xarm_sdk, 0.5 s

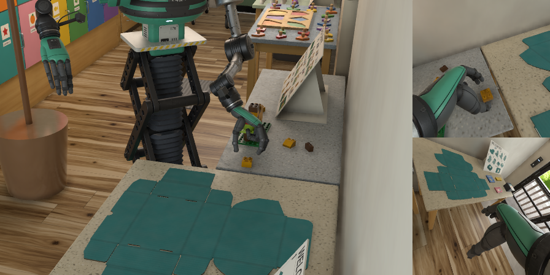R 330 -461 266, 0 0 -100, 100 0 0, 96, tips 15 -12 123, 21 106 124, 4 106 125, -13 107 122, -28 104 102. L 566 43 53, 33 -25 -91, -60 -80 1, 56, tips 15 -11 125, 23 -82 126, 7 -82 125, -10 -41 66, -21 -39 59. Base. Camera 1891 -763 843, -81 40 -44, 44 90 2
right.set_servo_cartesian([330.1, -460.7, 266.3, 180.0, -0.1, 90.0])
right.set_gripper_position(850)
right.move_thumb(14.9, -12.0, 123.1)
right.move_index(21.1, 105.6, 124.2)
right.move_middle(3.9, 106.3, 125.3)
right.move_ring(-12.6, 106.7, 121.6)
right.move_little(-28.1, 104.4, 102.2)
left.set_servo_cartesian([566.2, 42.6, 52.9, 179.4, -24.3, -36.4])
left.set_gripper_position(492)
left.move_thumb(14.8, -11.5, 124.5)
left.move_index(23.4, -81.9, 125.7)
left.move_middle(6.7, -82.1, 125.2)
left.move_ring(-9.7, -40.8, 66.2)
left.move_little(-21.5, -38.8, 59.3)
base.move(0.0, 0.0, 0.0)

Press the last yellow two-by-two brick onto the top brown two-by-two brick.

right.set_servo_cartesian([329.9, -460.5, 266.4, 180.0, -0.1, 90.0])
left.set_servo_cartesian([570.5, 42.6, 29.4, 179.4, -24.4, -36.3])
left.set_gripper_position(406)
left.move_thumb(14.8, -16.5, 124.5)
left.move_index(23.4, -78.0, 125.7)
left.move_middle(6.7, -77.1, 125.1)
left.move_ring(-9.7, -40.8, 66.3)
left.move_little(-21.3, -38.8, 59.3)
base.move(0.0, 0.1, 0.0)
